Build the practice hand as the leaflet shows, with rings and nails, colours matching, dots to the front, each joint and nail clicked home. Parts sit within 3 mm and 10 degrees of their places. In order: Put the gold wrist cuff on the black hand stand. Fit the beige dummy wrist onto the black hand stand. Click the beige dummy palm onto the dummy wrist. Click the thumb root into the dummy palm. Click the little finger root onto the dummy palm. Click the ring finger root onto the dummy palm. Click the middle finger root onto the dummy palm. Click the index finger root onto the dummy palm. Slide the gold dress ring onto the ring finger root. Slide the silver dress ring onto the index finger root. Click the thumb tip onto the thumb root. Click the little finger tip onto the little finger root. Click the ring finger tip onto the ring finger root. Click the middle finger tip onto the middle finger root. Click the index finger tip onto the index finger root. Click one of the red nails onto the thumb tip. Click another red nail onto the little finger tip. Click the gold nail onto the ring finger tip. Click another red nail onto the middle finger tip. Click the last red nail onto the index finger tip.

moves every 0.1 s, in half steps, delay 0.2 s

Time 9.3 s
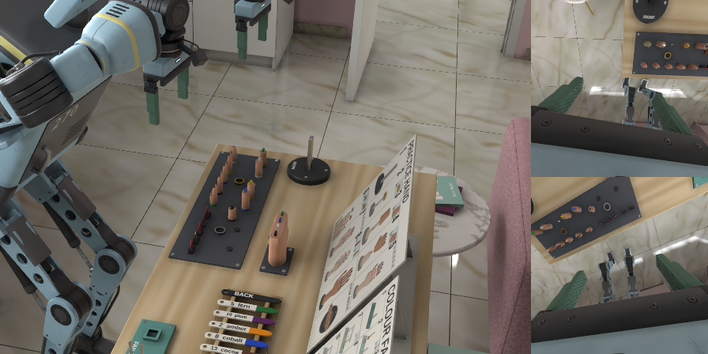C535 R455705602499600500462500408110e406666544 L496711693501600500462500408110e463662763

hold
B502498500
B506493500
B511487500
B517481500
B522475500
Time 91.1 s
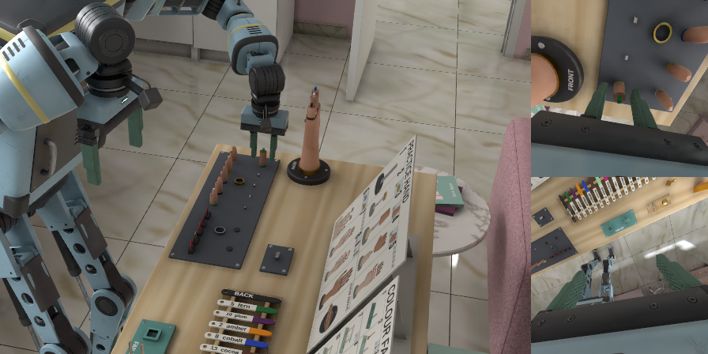C535 R445676506499600500462500408110e382655478 L505773667500600500402500520036e472693732

hold
L500500500500500500500
hold
hold
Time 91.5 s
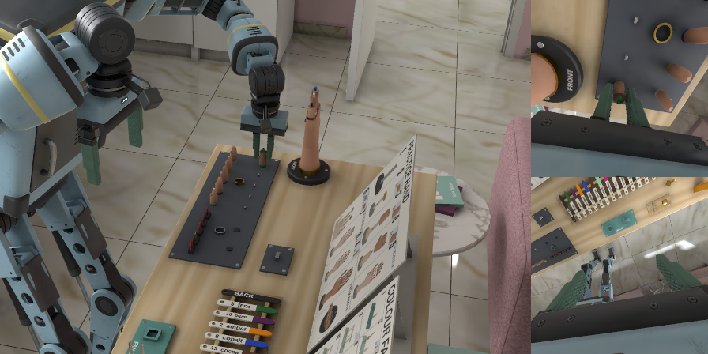C535 R445676506499600500462500408110e382655478 L505773667500600500402500520017e472693732

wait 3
L501486501
L501470501
L500450500
L499432499
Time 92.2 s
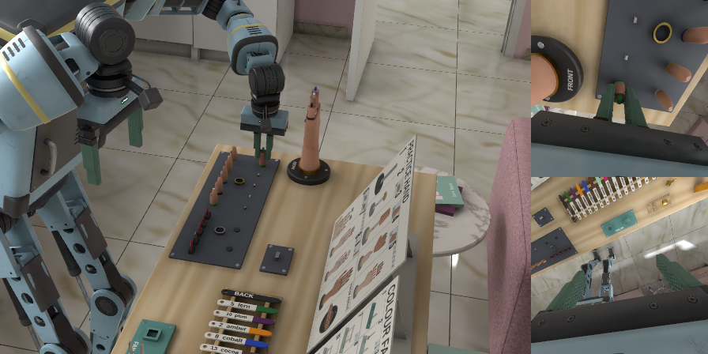C535 R445676506499600500462500408110e382655478 L505771667500600500402500520017e472692732

L501414501
L506404506
L518406519
L532416533
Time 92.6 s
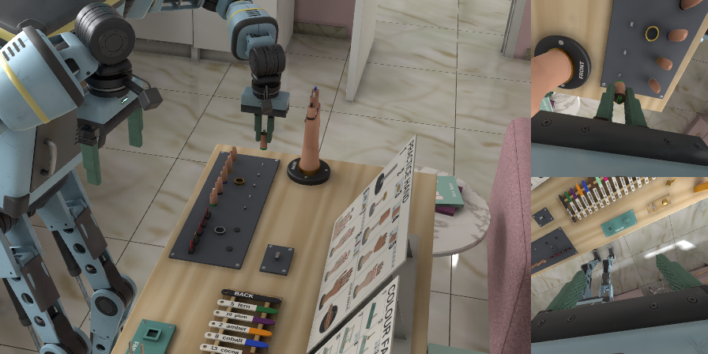C535 R445676506499600500462500408110e382655478 L505755667500600500402500520017e470686735

L550428543
L564438541e503478500
L575444520e524486479
L579448493
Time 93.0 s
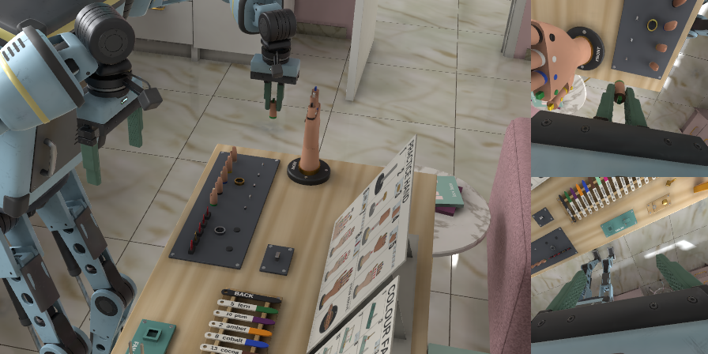C535 R445676506499600500462500408110e382654478 L514737675500600500402500520017e469680737

L578456474
L570462471
L548480478
L527498488
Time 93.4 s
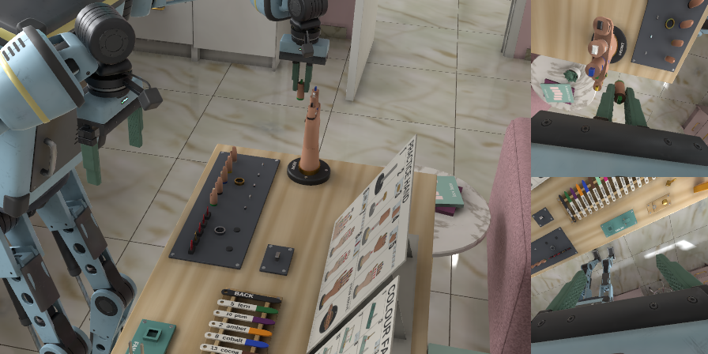C535 R445676506499600500462500408110e382654478 L530726673499600500402499520017e479680727

L511506497
hold
hold
hold
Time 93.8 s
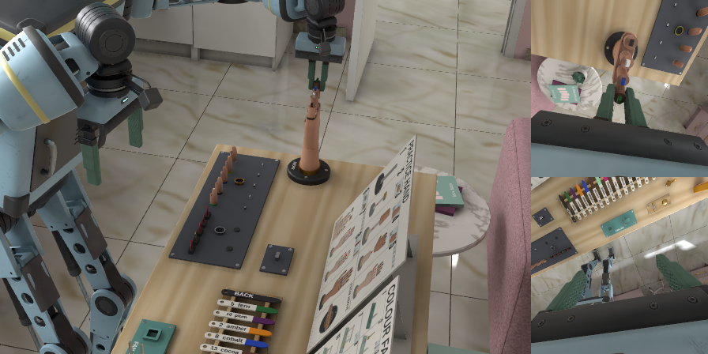C535 R445676506499600500462500408110e382654478 L536725671500600500402500520017e481681724

L500508500500502500500
L500514500
L500516500
L500514500
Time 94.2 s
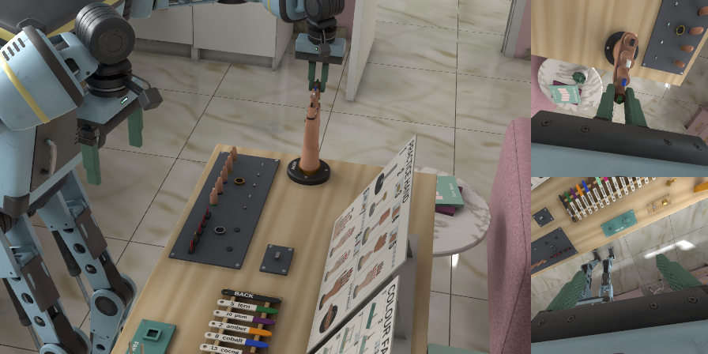C535 R445676506499600500462500408110e382654478 L536727671500600500402500521017e481681724

hold
L500502500
hold
hold
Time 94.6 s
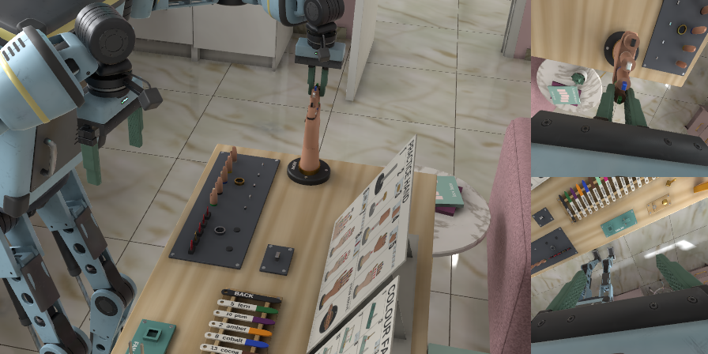C535 R445676506499600500462500408110e382654478 L536729671500600500402500520017e481682724

L500508500
L500518500
L500520500
L500526500
L500528500
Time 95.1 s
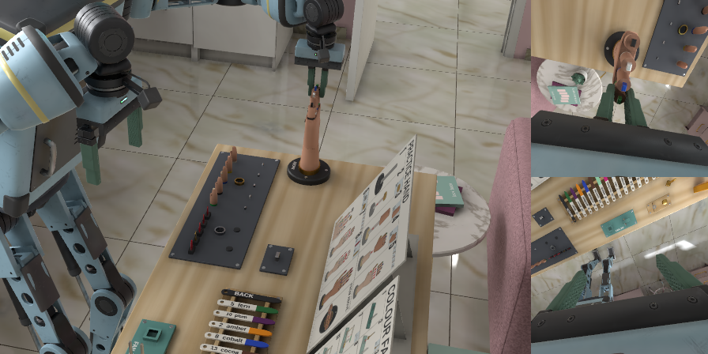C535 R445676506499600500462500408110e382654478 L536729671501600500402501520017e481682724

hold
hold
hold
L500510500
L500498500
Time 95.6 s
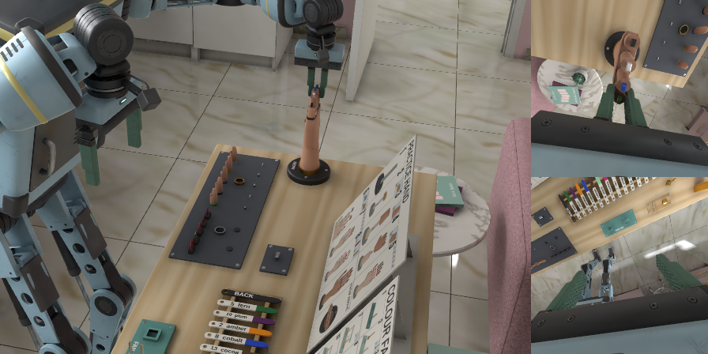C535 R445676506499600500462500408110e382654478 L536730671501600500402501520017e481682724

L500494500
hold
hold
hold
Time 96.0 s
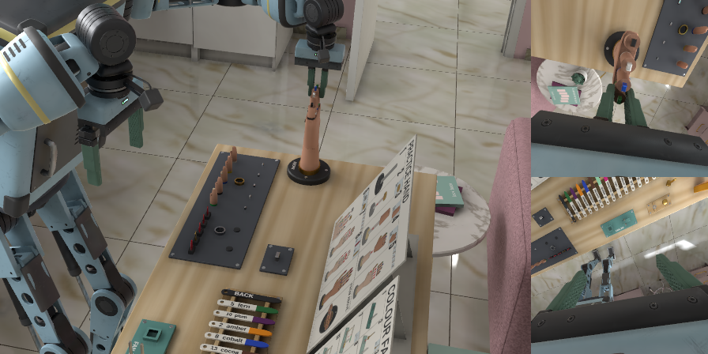C535 R446676506499600500462500408110e382655478 L536730671500600500402500520017e481682724

L500494500501500501517
hold
hold
hold
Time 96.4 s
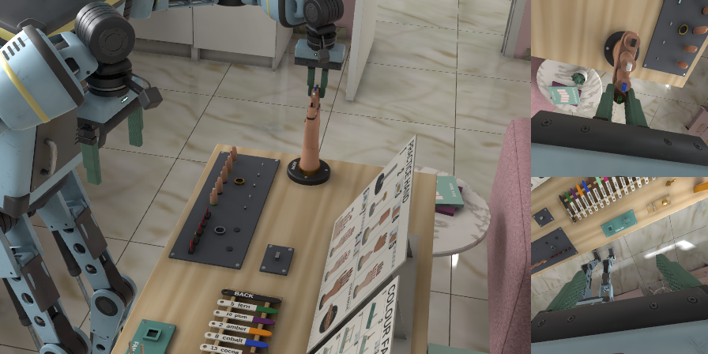C535 R445675506499600500462500408110e382654478 L536729671500600500402500520032e481682724

hold
hold
hold
L499474499
L497446497
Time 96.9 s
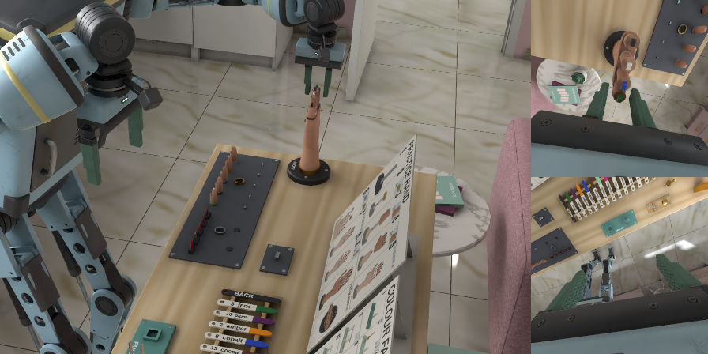C535 R445676506499600500462500408110e382654478 L536729671500600500402500520034e481682724

L483432491e501474501
L471438487500502500500
L471462487500506500500
L473490484499512501500
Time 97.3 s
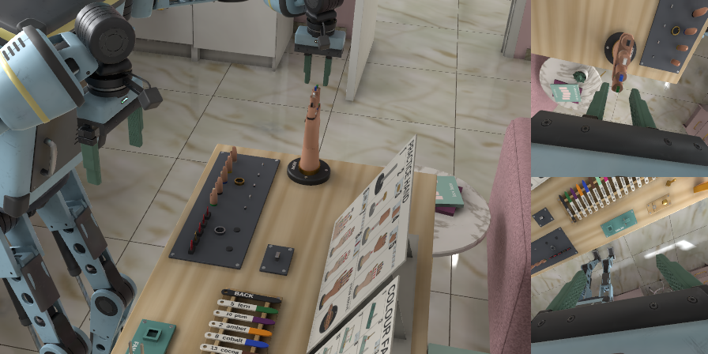C535 R445676506499600500462500408110e382654478 L533717670500600500402500521034e481677724

L465512481499522501500
L454526475500532500507
L438540468500534500500
L427552462500534500500
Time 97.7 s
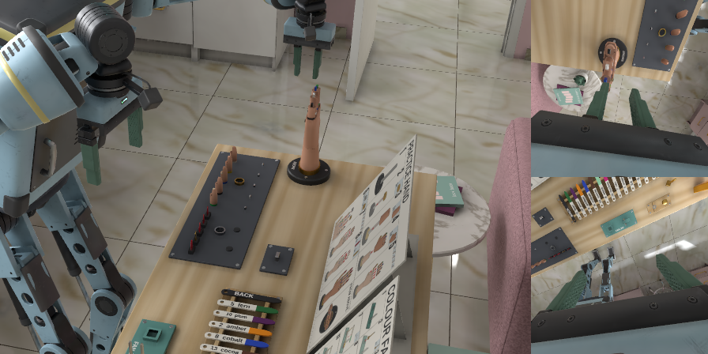C535 R445676506499600500462500408110e382654478 L526716666500600500406500533034e480678726

L423558461500534500500
L423560461499534501500
L426560461499534501500
L430558462500534500500
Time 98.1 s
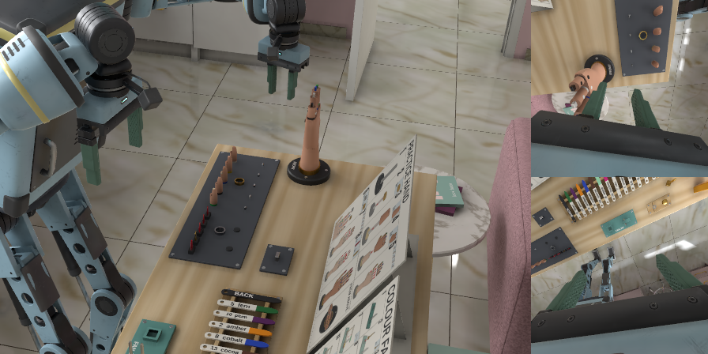C535 R445676506499600500462500408110e382654478 L510728657501600500418500557041e479682727

L443552469500532500500e506516489
L458548480499528501500
L471548484499516501500
L476552487
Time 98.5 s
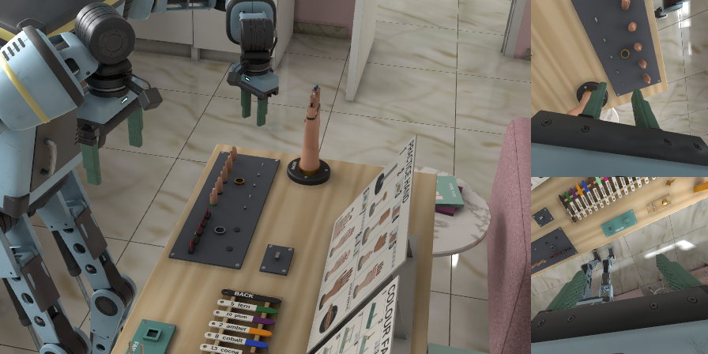C535 R445676506499600500462500408110e382654478 L496740650500600500434500575041e480687725

L482564490500502500500
L487578493
L493588496
L497584500
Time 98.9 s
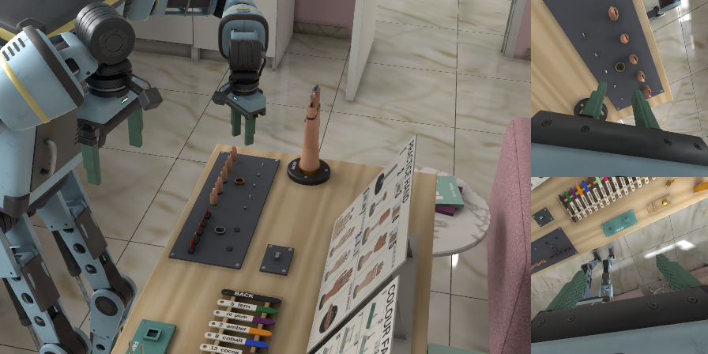C535 R445676506499600500462500408110e382654478 L491753647500600500438500579041e480693723

L500572500
L500554500
L500530500
hold
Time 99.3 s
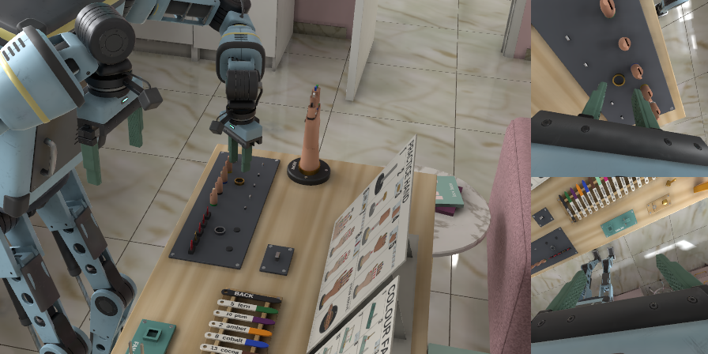C535 R445676506499600500462500408110e382654478 L491770647500600500438500579041e479700721

hold
hold
L500514500500498500500
L500530497e503506494
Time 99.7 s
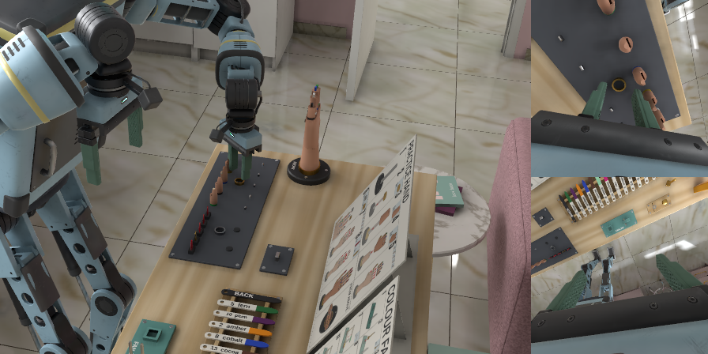C535 R445676506499600500462500408110e382654478 L491773647500600500438500579041e478700721

L499530499
L500520500
L500510500
hold
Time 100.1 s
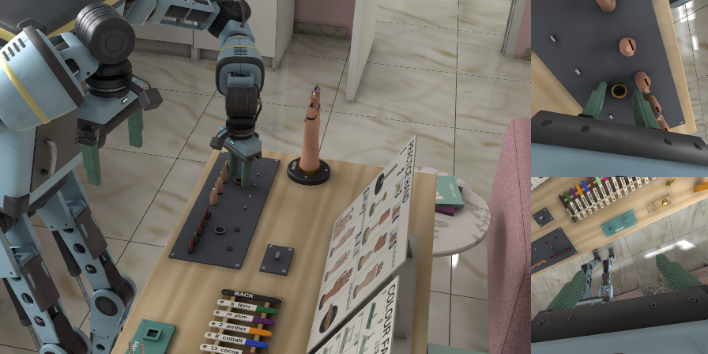C535 R445676506499600500462500408110e382654478 L491778647500600500438500578041e479702720

hold
L500500500500500500460
hold
hold
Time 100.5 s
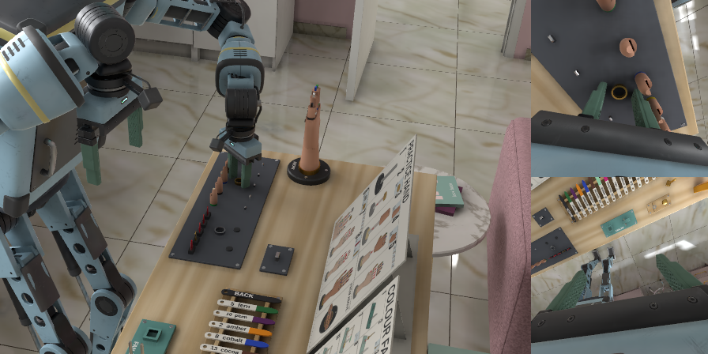C535 R445676506499600500462500408110e382654478 L491779647500600500438500578032e479702720

hold
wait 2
L500480500
L501456501
L504428501
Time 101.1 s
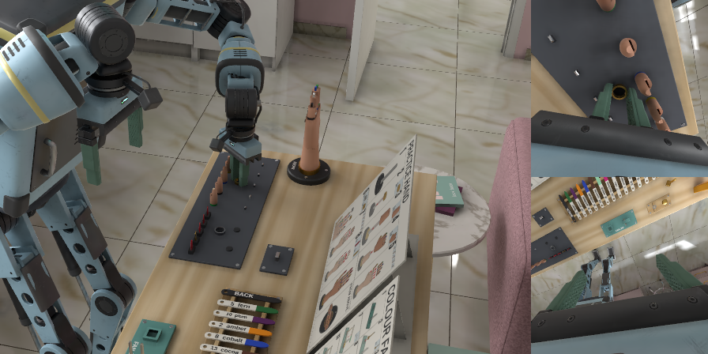C535 R445676506499600500462500408110e382654478 L491778647500600500438500578023e479701720

L506408503
L515404504
L524412507
L524434507501494501500
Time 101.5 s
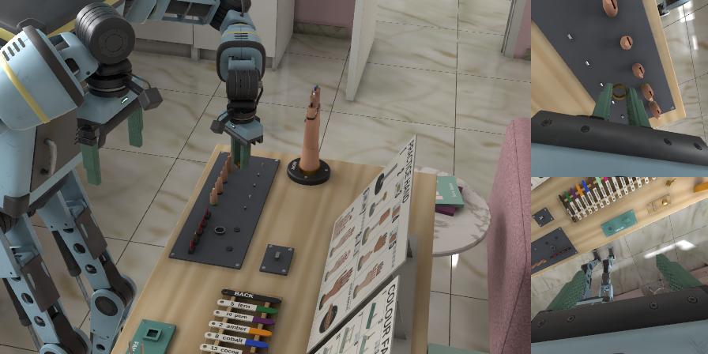C535 R445676506499600500462500408110e382654478 L492761647500600500438501578023e479694723

L523456506500488500500
L534454509500478500500
L546442513500468500500
L562436518500464500500
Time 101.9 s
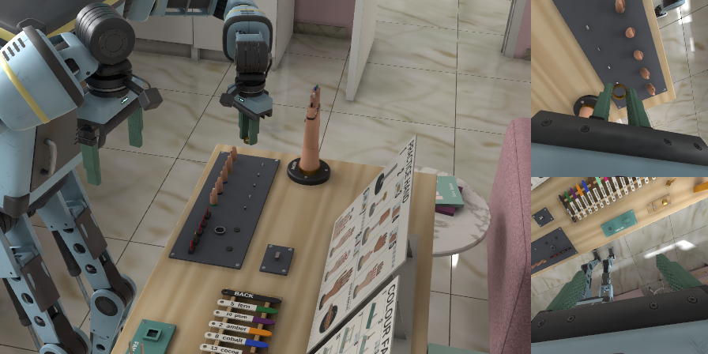C535 R445676506499600500462500408110e382654478 L497747649500600500433500574023e480689724

L573432521500464500500e510470493
L576430521501464501500e511470492
L576430521500464500500
L577430522501466499500
